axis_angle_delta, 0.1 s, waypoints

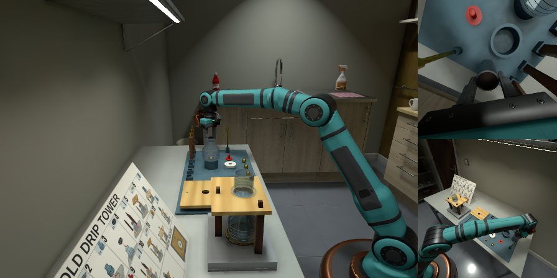R 864 -390 95, 0 1 -100, 55 84 1, 47. Camera 586 912 562, 20 -92 -33, -98 -21 -2

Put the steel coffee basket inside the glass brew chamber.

position: -0.1 0.0 1.9; rotation: 0.11 0.36 -0.93 0.8; gripper: 4.0
